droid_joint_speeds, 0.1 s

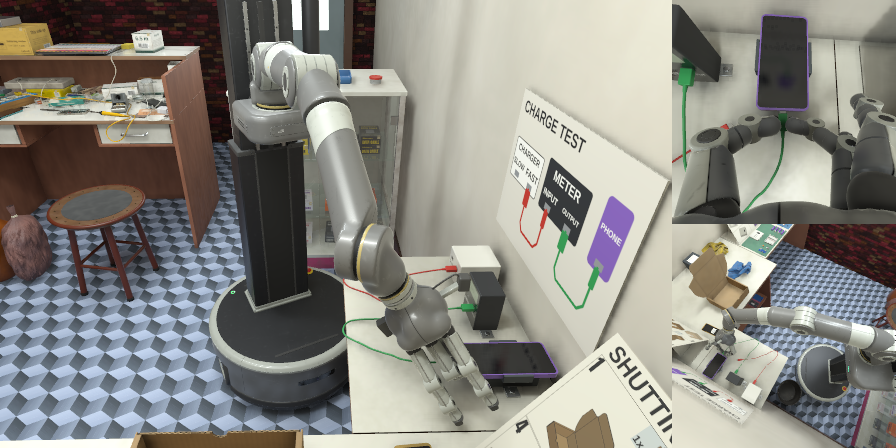R joints 8 78 -5 42 30 67 -28, 872 22 50, 28 53 -80, 90 -43 2, 5, tips 0 -16 157, 30 95 176, 0 12 161, -30 95 176. Torso joints 803. Base. Camera 1256 -398 644, -77 37 -52, 44 90 0

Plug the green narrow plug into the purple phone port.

[0.00, 0.00, 0.00, 0.00, 0.00, 0.00, 0.00, 1.00, 0.000, 0.000, 0.000, 0.000, 0.000, 0.000, 0.000, 0.000, 0.000, 0.000, 0.000, 0.000, 0.000, 0.001, 0.000, 0.01]
